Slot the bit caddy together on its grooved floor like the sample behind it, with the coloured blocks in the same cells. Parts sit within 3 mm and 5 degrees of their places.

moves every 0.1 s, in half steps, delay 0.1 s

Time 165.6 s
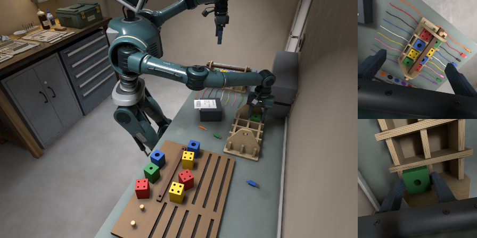C540 R590673453500600499408500539052e516609444 L553613552499600500505500600110e518574616

R499498499
R499486499
R499468499500500500503
R495442494
R488424487500502500500
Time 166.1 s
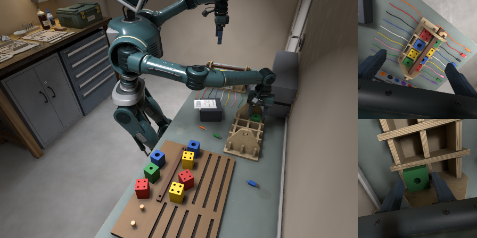C540 R590670453500600499408500539054e516608443 L553613552499600500505500600110e518574616

R471418472500508500500
R454424456500510500500
R440440441500514500500
R432458435501516501500
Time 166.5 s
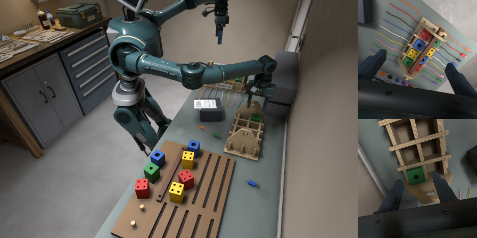C540 R584653447500600499410501543055e510600431 L553613552499600500505500600110e518574616

R426474429501516501500e432486421
R424486426500516500500
R424498426500518500500
R425502425501518501500
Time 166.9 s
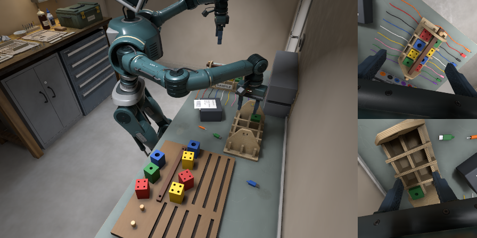C540 R568647432500600499416501554055e495597413 L553613552499600500505500600110e518574616

R426508426501518501500
R424510426501518501500
R424510426500518500500
R424510426499518501500
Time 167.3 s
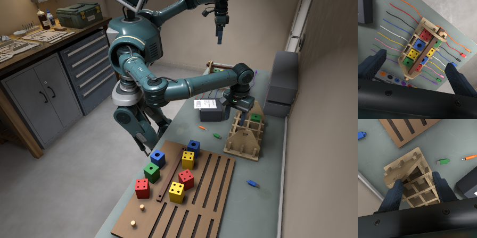C540 R552648416500600500424500565055e478598402 L553613552499600500505500600110e518574616

R426510426499516501500
R426510426501516501500
R424512426501518501500
R424512426500518500500
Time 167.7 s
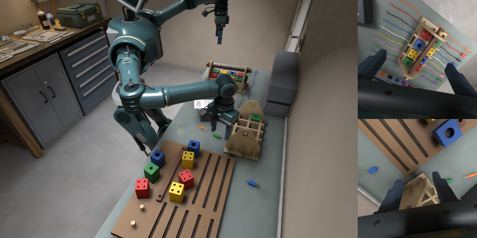C540 R535650400500600500433500574055e460599396 L553613552499600500505500600110e518574616

R424510426500516500500
R425510428500516500500
R426516426500518500500
R429522429500518500500e442502502
